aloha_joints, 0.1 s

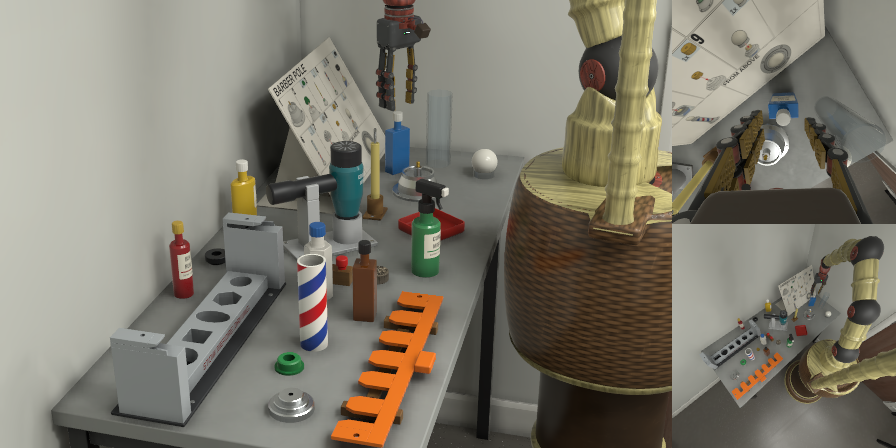R joints 31 27 22 84 0 48 -6, 572 -320 178, -1 1 -100, -42 -91 0, 54. Torso joints 258. Camera -294 1675 874, 42 -81 -42, -89 -45 -2
[0.536, 0.463, 0.377, 1.474, 0.006, 0.833, -0.105, 0.41, 0.258]

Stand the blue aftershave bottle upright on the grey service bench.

[0.534, 0.486, 0.390, 1.468, 0.006, 0.801, -0.104, 0.28, 0.257]
